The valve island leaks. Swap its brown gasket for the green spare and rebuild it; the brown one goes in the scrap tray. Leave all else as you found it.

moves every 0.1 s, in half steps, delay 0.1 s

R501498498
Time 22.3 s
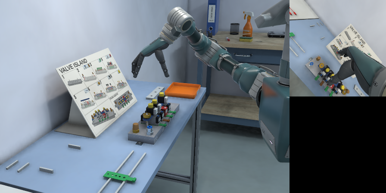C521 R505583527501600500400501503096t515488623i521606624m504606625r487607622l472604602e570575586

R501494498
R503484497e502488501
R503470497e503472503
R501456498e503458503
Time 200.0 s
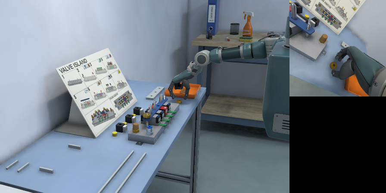C521 R540636606500600500406500534036t515521624i524573625m507572625r490540566l478539559e634566563

R501520496t500502500i500499500m500499500
Rt500506499i500497499m500497499r500500499l501500499
Rt500501500i500499500m500499500r500501500l501500500
Rt500504499i500497499m500497499r500500499l500500499
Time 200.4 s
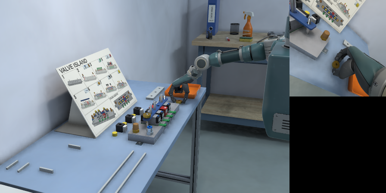C521 R540639606500600500406500534028t515526624i524569625m507569625r490540566l479539559e634566563

Rt500500501i500500501m500499500r500500501l500500501
Rt500503500i500496500m500496500
hold
Rt500504500i500495500m500496500
Rt500499500i500498500m500501500
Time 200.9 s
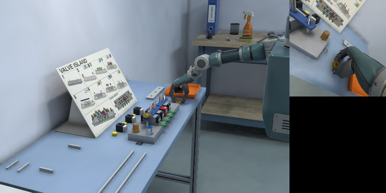C521 R540639606500600500406500534024t515527625i524566626m507566625r490540566l479539560e634566563

Rt500505499m500498499r500500499l500500499
Rt501511497i499496498m499495498r500500497l500500497
Rt501513496
Rt500509498m500496499r500500497l501500497
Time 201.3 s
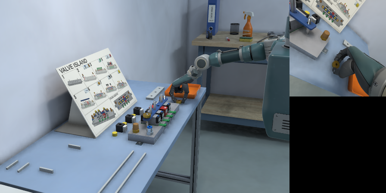C521 R540639606500600500406500534022t516528624i524565625m506566625r490540564l479539558e634566563

Rt500509498i499495499m500495498r500500497l501501498
Rr500500497l501501498
Rr500500497l500500498
R499494494t500510498r500500497l500500498
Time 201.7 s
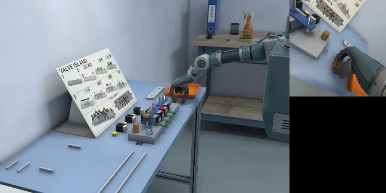C521 R540639606500600500406500534022t515528624i523565625m506565625r490540561l479540555e634566563

R492478486m500495499l500500498
R485458473t501511497r500501497l500501498
R476436457m500494498l500501498
R471420445t501511497
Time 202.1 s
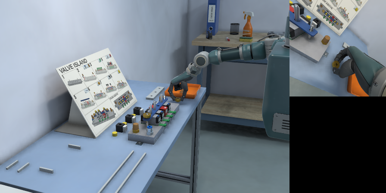C521 R537632601500600500406500534022t515528624i523565625m506566625r490541557l479541552e635565563

R468416440t501512497i499494499r499501499l500501499
R465420437t501513497m500493498
R459428430r499501499e481488507
R456440425r500502499
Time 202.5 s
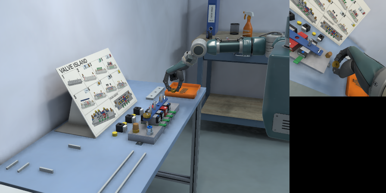C521 R529614587500600500406500534022t515529624i523565626m506566625r490542556l478542551e634563563

R456466425i499493498
R460494432
R471512452
R487518472
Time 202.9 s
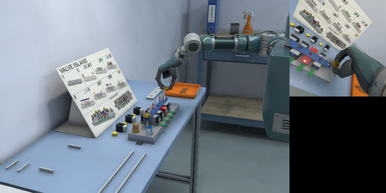C521 R521613575500600500406500534021t515528624i523565625m506565625r490543556l478542551e627563565

R497512488
R501504496
hold
hold
hold
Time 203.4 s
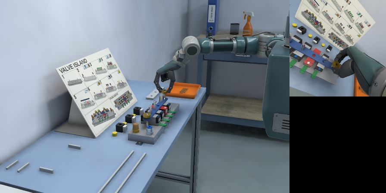C521 R521615574500600500406500534021t515528624i523565625m506565625r490543556l478542551e627564565

R501502498
R499508496
R499510496
R500510498
R501508498
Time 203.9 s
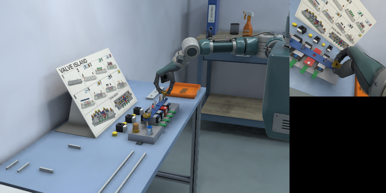C521 R521616574500600500406500534021t515528624i523565625m506565625r490543556l478542551e627564565

R501508498
hold
hold
Rt500513496i500494498
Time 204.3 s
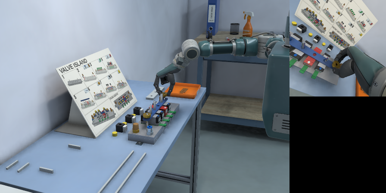C521 R521618574500600500406500534021t515528624i523565625m506565625r490543556l478542551e627564565

hold
R501500496
R501506496
R501510498t500510498i499496499m500495498
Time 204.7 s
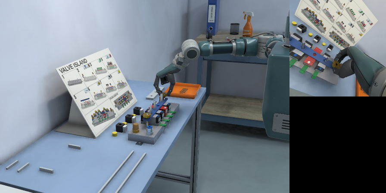C521 R521619574500600500406500534021t515528624i524564625m506565625r490543556l478542551e627565565

R501510498t500503499i500499499m500498499
Rt500499500i500501500m500501500
Rt500499500i500501500m500501500
Rt500498500i500502500m500502500
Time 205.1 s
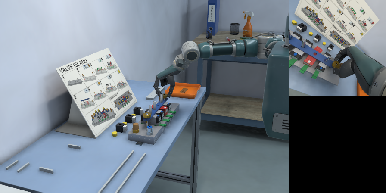C521 R521620574500600500406500534025t515526624i524566625m507567625r490543556l478542551e626565565

Rt500498500i500502500m500502500
Rt500494500i500506500m500506500r500499501l500499501
Rt500493500i500508500m500508500r500499502l500500503
Rm500506500r500498506l501498505
Rr500499504l500499503
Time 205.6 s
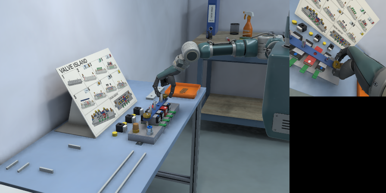C521 R521620574500600500406500534040t514519624i524574625m507575625r490541560l478540555e627565565

Ri499501500r500499507l501498505
Rt501499500r500499505
Rr500499503
R498498499r500500502l500500501
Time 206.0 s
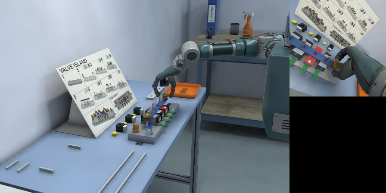C521 R521620574500600500406500534041t515519624i523575625m507576625r490540565l479539559e627565565

R488498503r500500501l500500501
R478498504
R471498491
R466498480
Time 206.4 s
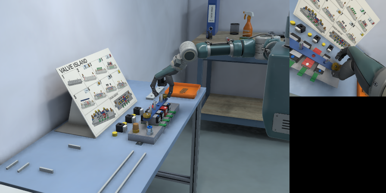C521 R517620575500600500406500534045t515515624i523575625m507576625r490540566l479539560e623566565

R459498486
R457498503t501508500
R469498524t499509500
R485498539t497510500
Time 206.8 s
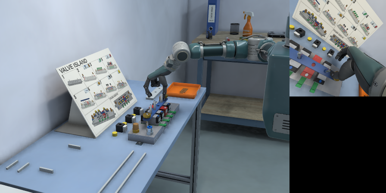C521 R509620575500600500406500534042t519518625i523575625m507576625r490540566l479539560e615567565

R510498541
R531498533t496502500
R542498510t498497500
R543498489t499495500
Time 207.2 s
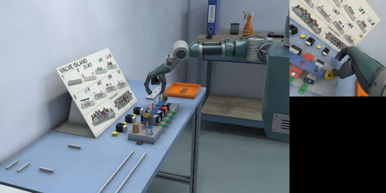C521 R515620581500600500406500534037t513523624i523575625m507576625r490540566l479539560e619567565

R531500467t500495500
R516500457t502494500e518490499
R490500455t504494500
R470498462t506497500
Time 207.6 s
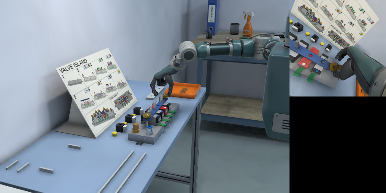C521 R518620575500600501406500534045t510515624i523575625m507576625r490540566l479539560e623565565

R458498480t507501500
R455498501t506506500
R467498525t503508500
R485498539t500510500
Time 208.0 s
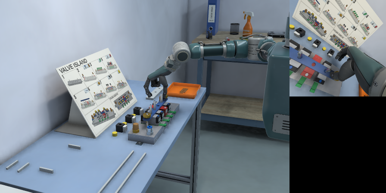C521 R509620575500600500406500534045t520515624i523575625m507576625r490540566l479539560e615567565

R510498541t497506500
R529498532t495503500
R543500514t493500500
R546502492t493495501
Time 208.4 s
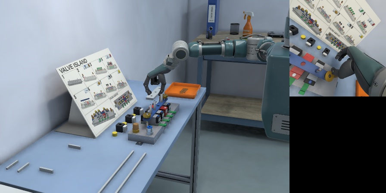C521 R513620581500600500406500534032t518528623i523575625m507576625r490540566l479539560e619566565

R536502470t495491501
R517502454t499489502
R492502453t502490501
R471500460t505493501
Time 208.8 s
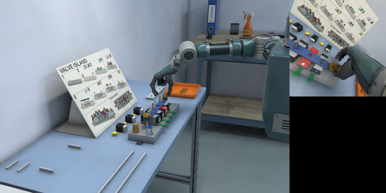C521 R518620576500600501406500534044t508516624i523575625m507576625r490540566l479539560e623566565

R458500480t507498500
R455498501t508504500
R467498525t505509500
R483498539t501512500
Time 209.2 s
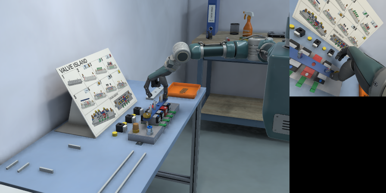C521 R509621575500600500406500534048t522512625i523575625m507576625r490540566l479539560e615567565

R509498541t497511499
R529500534t493507499
R543500514t492502499
R546500492t492497500
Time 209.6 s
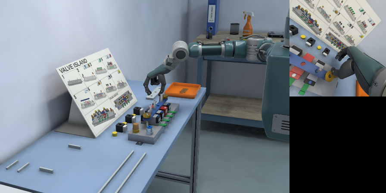C521 R514620581500600500406500534032t515528622i523575625m507576625r490540566l479539560e619567565

R535502468t495493501
R517502454t499490502e520490499
R492502454t502489502
R471498460t506493502
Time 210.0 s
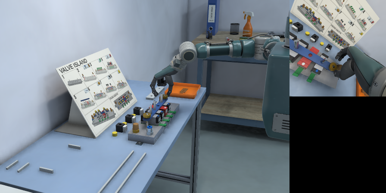C521 R517621575500600501406500534046t508514624i523575625m507576625r490540566l479539560e623565565

R458500480t508498501
R455498501t509504500
R465498525t506509500
R483498539t501511499
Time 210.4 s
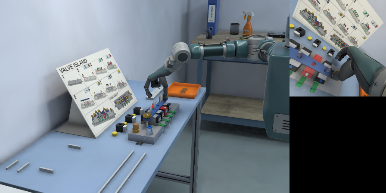C521 R509621575500600500406500534047t522513625i523575625m507576625r490540566l479539560e615567565

R509496541t497510499
R529498534t493506499
R543500514t492502500
R546502492t493497501
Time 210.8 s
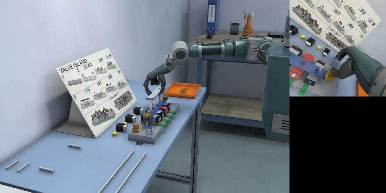C521 R513621581500600500406500534033t517527623i523575625m507576625r490540566l479539560e619566565

R535502468t495493501
R521502455t498490502
R519500460t502489502
R520498472t506493501
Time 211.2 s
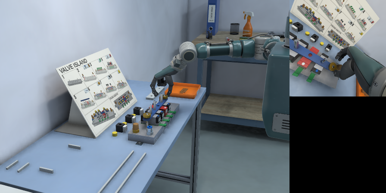C521 R519621575500600500406500534043t511517625i523575625m507576625r490540566l479539560e625566565

R515498488t505497500
Rt503501500
hold
Rt500502500
